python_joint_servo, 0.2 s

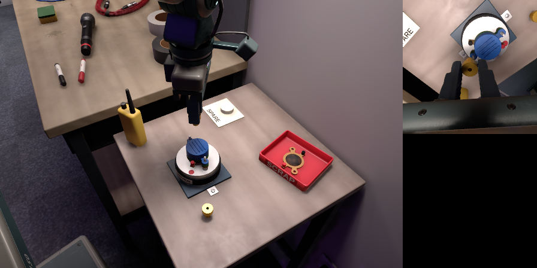R joints 50 34 54 107 -32 56 -112, 533 -77 143, 0 0 -100, -76 -65 0, 21. Torso joints 360. Base. Camera 281 -396 511, 44 53 -73, 75 -66 -2
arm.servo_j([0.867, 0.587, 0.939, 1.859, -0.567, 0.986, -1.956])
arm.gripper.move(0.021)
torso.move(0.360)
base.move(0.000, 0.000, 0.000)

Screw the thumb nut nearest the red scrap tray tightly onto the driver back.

arm.servo_j([0.912, 0.600, 1.003, 1.894, -0.600, 0.992, -2.167])
arm.gripper.move(0.000)
